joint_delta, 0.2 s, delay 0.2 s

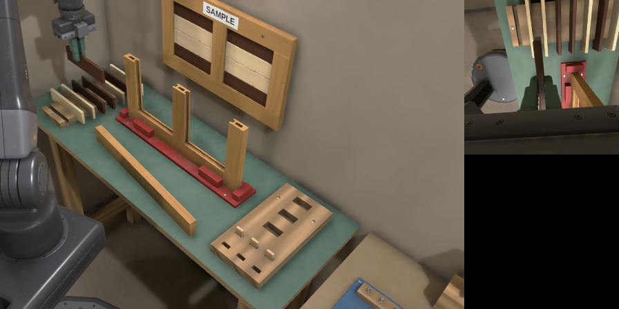R joints -30 34 76 0 70 -41, 545 205 244, 0 0 -100, 94 -33 0, 9. Torso joints 471. Base. Camera -413 -644 973, 70 25 -66, 40 -91 8

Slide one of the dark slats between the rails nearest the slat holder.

R599468486497548402491 B500500500
